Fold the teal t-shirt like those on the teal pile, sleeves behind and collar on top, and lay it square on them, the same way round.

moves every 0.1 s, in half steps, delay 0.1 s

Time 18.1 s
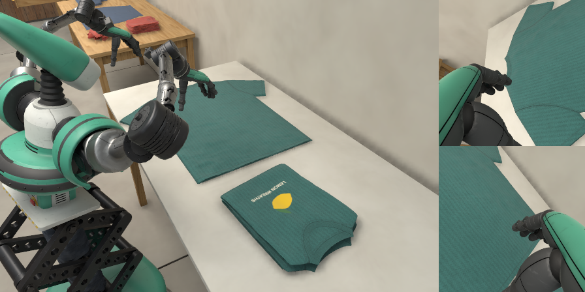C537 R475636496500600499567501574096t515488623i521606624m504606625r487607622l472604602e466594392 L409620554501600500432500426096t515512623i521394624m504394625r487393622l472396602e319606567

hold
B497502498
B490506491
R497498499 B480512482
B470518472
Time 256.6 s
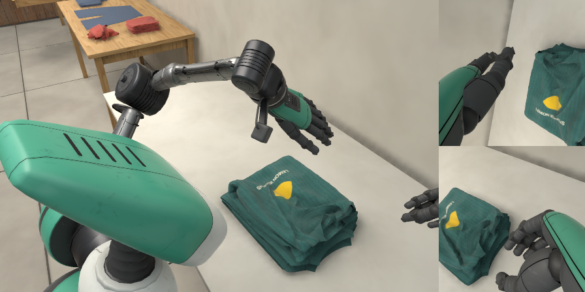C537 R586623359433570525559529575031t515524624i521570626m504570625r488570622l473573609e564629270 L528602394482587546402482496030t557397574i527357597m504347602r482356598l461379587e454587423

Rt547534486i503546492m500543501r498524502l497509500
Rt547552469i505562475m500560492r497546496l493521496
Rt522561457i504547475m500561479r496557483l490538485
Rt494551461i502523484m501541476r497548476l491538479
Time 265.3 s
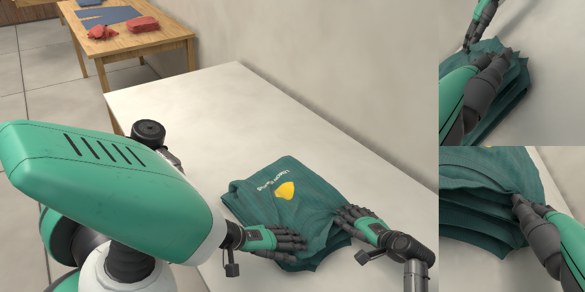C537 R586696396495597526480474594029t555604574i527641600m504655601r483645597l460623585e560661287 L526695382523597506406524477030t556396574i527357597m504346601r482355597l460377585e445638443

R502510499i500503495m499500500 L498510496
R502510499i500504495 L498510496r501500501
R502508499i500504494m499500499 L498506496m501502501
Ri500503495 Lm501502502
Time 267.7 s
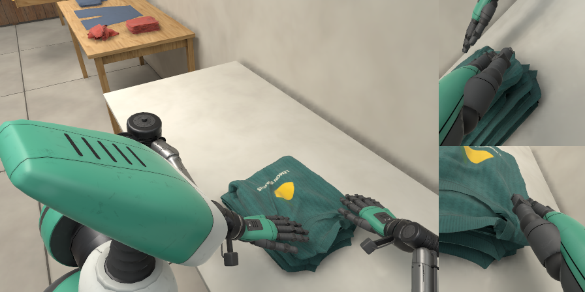C537 R587682396494597525480474594029t555604574i527642599m504653603r483645597l460623585e562655288 L526680381523597505405523477030t556396574i527356597m505347602r483355597l460377585e443629444

R483430511496500500500m500501499e510464513 L484428524498500510500
R479428517493500499500i500499500e510460518 L477426533498500512500
R475430519493500499500e507460523 L473426539498500512500
R475436519493500499500i500499500 L471432540497500512500
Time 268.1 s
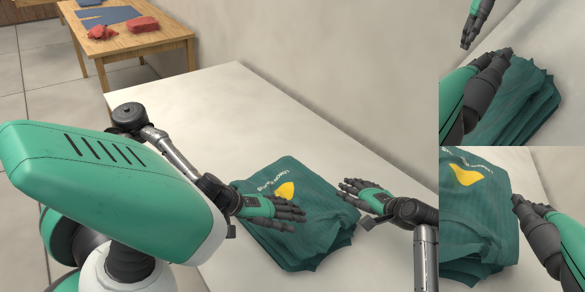C537 R583669399495598521479478595028t555604574i526639603m504654602r483645597l460623585e564648292 L522666387516599504404516477030t556396574i527356597m504347602r483355597l460377585e433622445

R479444517495500498500i500505494 L474440537497500512500
R480454515495500498500 L478450531498500512500
R489472509 L488468518499500507500
R495486504 L496486506
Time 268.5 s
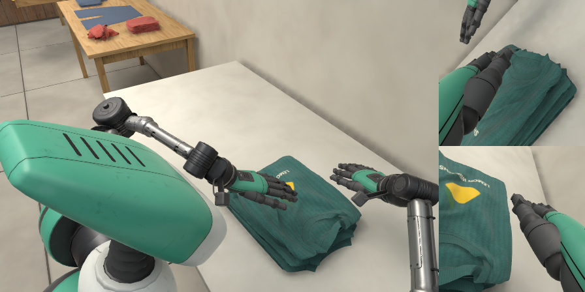C537 R579659402496598518479482596029t555604574i526641600m504654602r483645597l460623585e564643296 L517656393509600502403510477030t556396574i527356597m504347602r483355597l460377585e425619445

Ri500499500
L500500500
Ri501503496
R494500502 L499494503
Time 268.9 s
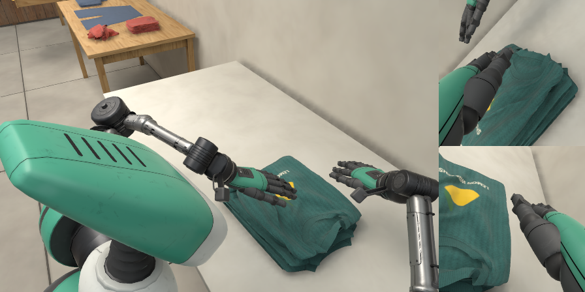C537 R579659402496598518479482596027t555604574i526638603m504654602r483645597l460623585e564643296 L517656393509600502403509477030t556396574i527356597m504347602r483355597l460377585e425619445

R484504509501498502500 L497478508501502502500
R473506518503494501500 L495462513502504504500
R461510525503492501500i500503496 L493448518502504506500e487480495
R451512529504490500500 L489440524503504507500e489478494
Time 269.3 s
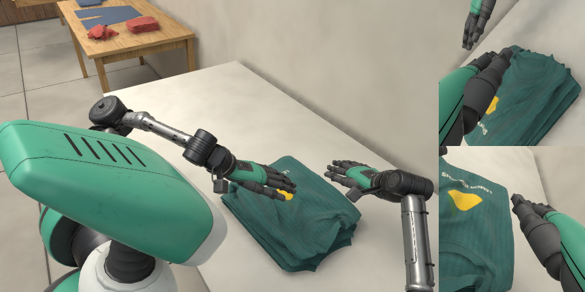C537 R574660405495598519476480595029t555604574i527640601m504654602r483645597l460623585e563644298 L516649396507600502403507479030t556396574i527356597m504347602r483355597l460377585e424617444

R444516532505488502500 L486430530505506507500e484478494
R436518533507486501500 L486426534505506507500
R430522534507486501500e493518518 L486422539506506508500
R425522534507486501500e492516516 L483418542506508508500
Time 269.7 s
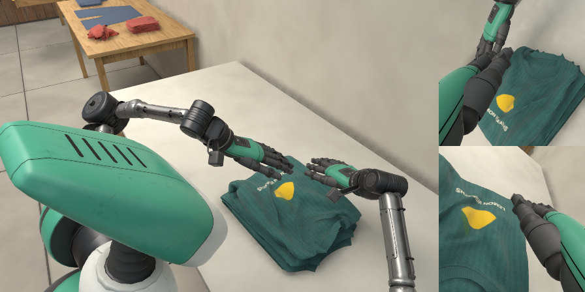C537 R564663411493597522469477592029t555604574i526640601m504654602r483645597l460623585e562647301 L513637402503600505402504482030t556396574i527356597m504347602r483355597l460377585e421614443

R420524531508484503500e488520518 L480418545506508510500
R416530527506484504500e488526518 L480422550508508510500
R417530524508484503500 L483424553508508510500
R418532522506484504500 L483432553508508510500
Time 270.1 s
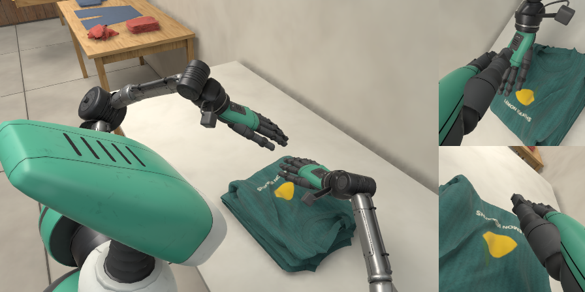C537 R545669418488596526459471587029t555604574i526641601m504654602r483645597l460623585e560652305 L509619413496599510401497489030t556396574i527356597m504347602r483355597l460377585e420609442

R421530518509484505500 L483436553508508510500
R424530515506486504500 L483442553508508508500
R430528510506488504500 L484450550509506507500
R438524507505488502500 L486456543509506505500
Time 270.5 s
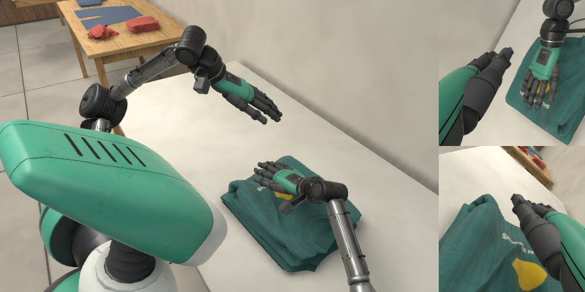C537 R530675421482594529451466581029t555604574i526641601m504654602r483645597l460623585e557658308 L505607423491598516400492494030t556396574i527356597m504347602r483355597l460377585e422606441

R448522505503490503500 L489466535507504506500
R460514504503492503500 L494474526504504505500
R481508501 L497488514
L500496504
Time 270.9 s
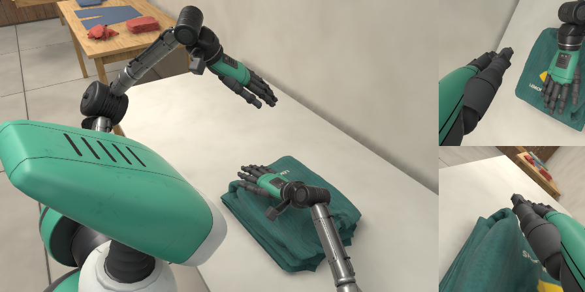C537 R522679422479593530448464577029t555604574i526641601m504654602r483645597l460623585e555661309 L504602429489598519401489496030t556396574i527356597m504347602r483355597l460377585e423605440

hold
R500498500
hold
R498502501i500499500
R496508502i500503496
R496512502
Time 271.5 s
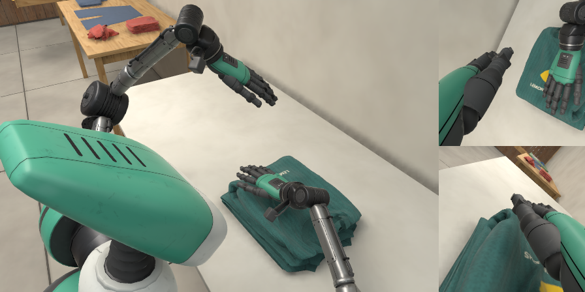C537 R521679422479593530448464577028t555604574i526639603m504654602r483645597l460623585e555661310 L504602429489597519401489496030t556396574i527356597m504347602r483355597l460377585e423605440

R496512502
R494510502502500499500
R494510502e501500497
R494510502
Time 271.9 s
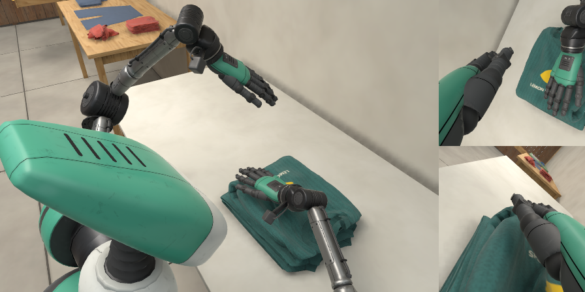C537 R520681423479593530447463577029t555604574i526641601m504654602r483645597l460623585e554662310 L504602429489597519401489496030t556396574i527356597m504347602r483355597l460377585e423605440

R496510502501502502500i500499500
R494510502i501503496
R496512500
R494512500
